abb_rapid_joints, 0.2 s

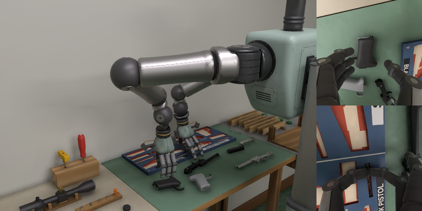R joints 76 -15 -121 44 -70 16 -27, 505 45 19, -18 -9 -98, -98 1 18, 0, tips 0 -11 129, 23 78 145, 0 6 131, -23 78 145. L joints 89 63 -122 123 -61 -18 -49, 366 309 84, 0 -1 -100, 97 -26 1, 63, tips 0 41 145, 23 -39 146, 0 -39 146, -23 -39 146. Torso joints 886. Base. Camera -533 1021 739, 75 -58 -32, -61 -79 0
T_ROB_R: MoveAbsJ [76.0,-14.8,-121.2,44.1,-69.8,16.1,-26.7], vmax, fine, tool0;
T_ROB_R: g_MoveTo 0.0;
T_ROB_R: Set_thumb [0.0,-10.8,129.3];
T_ROB_R: Set_index [23.0,77.8,144.6];
T_ROB_R: Set_middle [0.0,5.7,131.0];
T_ROB_R: Set_ring [-23.0,78.5,144.9];
T_ROB_L: MoveAbsJ [89.0,62.9,-122.5,123.0,-60.8,-18.0,-49.3], vmax, fine, tool0;
T_ROB_L: g_MoveTo 62.6;
T_ROB_L: Set_thumb [0.0,41.2,144.9];
T_ROB_L: Set_index [23.0,-39.1,146.5];
T_ROB_L: Set_middle [0.0,-39.1,146.5];
T_ROB_L: Set_ring [-23.0,-39.1,146.5];
Set_torso [885.6];
Set_base [0.0,0.0,0.0];

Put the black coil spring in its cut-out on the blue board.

T_ROB_R: MoveAbsJ [76.3,-14.7,-121.0,44.6,-70.0,16.0,-26.5], vmax, fine, tool0;
T_ROB_R: g_MoveTo 0.5;
T_ROB_R: Set_thumb [0.0,-11.7,129.2];
T_ROB_R: Set_index [23.0,77.4,144.7];
T_ROB_R: Set_middle [0.0,6.7,130.9];
T_ROB_R: Set_ring [-23.0,80.0,144.8];
T_ROB_L: Set_thumb [0.0,40.8,144.9];
T_ROB_L: Set_index [23.0,-38.4,146.9];
T_ROB_L: Set_middle [0.0,-38.4,146.9];
T_ROB_L: Set_ring [-23.0,-38.4,146.9];
